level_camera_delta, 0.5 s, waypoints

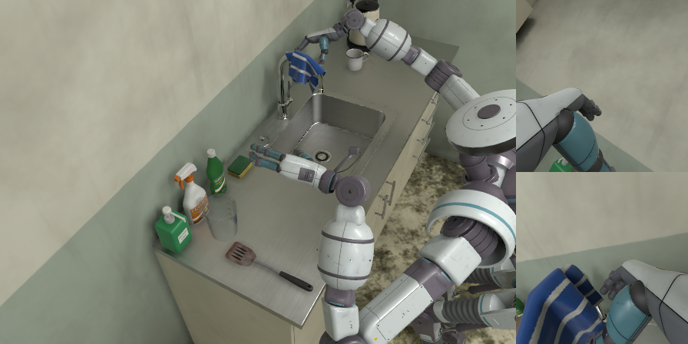R 127 1126 1669, -39 68 -62, -84 0 54, 80, tips 21 7 153, 30 108 154, 6 108 154. L -17 931 946, -47 30 83, 84 43 32, 119, tips 21 13 152, 30 -130 154, 6 -130 154. Camera 1397, -6 73 68, 100 8 0

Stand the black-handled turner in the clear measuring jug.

R541489530500500500501t500499500i500500500m500500500 L500500500
